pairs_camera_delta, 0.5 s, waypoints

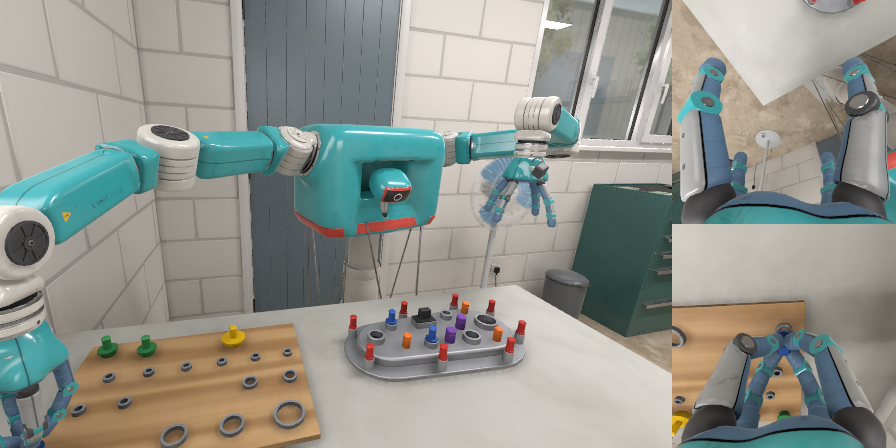R -327 223 339, -6 97 23, -85 -17 50, 7, tips 0 -9 122, 9 0 122, 0 11 123, -12 0 122. L 411 -23 726, -4 96 27, -86 11 -49, 126, tips 0 73 123, 73 0 123, 0 -73 123, -73 0 123. Base. Camera 1253, 4 -96 -27

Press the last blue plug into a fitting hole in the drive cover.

R: position x=+68 y=-62 z=+17 rotation rx=+0.3 ry=+0.0 rz=+0.2 grip=-7 thumb thumb_x=+0 thumb_y=+19 thumb_z=-14 index index_x=-27 index_y=+0 index_z=-20 middle middle_x=+0 middle_y=-30 middle_z=-22 ring ring_x=+29 ring_y=+0 ring_z=-21 | L: position x=+0 y=+0 z=+0 rotation rx=-0.1 ry=+0.0 rz=+0.0 | base forward=+0 left=+0 turn_left=+0.0
